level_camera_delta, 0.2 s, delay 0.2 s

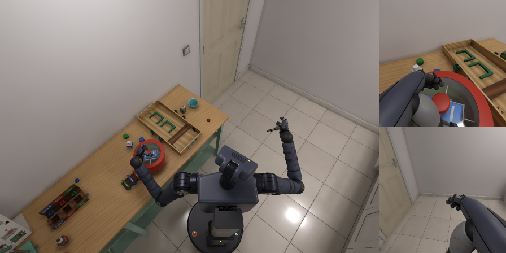R 566 1267 828, -36 74 56, 76 -12 64, 96, tips 15 -26 115, 21 120 115, 4 120 117, -12 120 113, -28 117 92. L -367 1317 656, 46 82 34, 66 -6 -75, 79, tips 15 0 124, 21 -94 125, 4 -95 125, -12 -107 121, -27 -103 103. Base. Camera 1501, -4 84 55, 100 5 0

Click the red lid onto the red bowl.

R500500500t500500500i500500501m500500500r499500501l500500500 L504454486500500500499t500501500i500501500m500501500r500508500l499503501
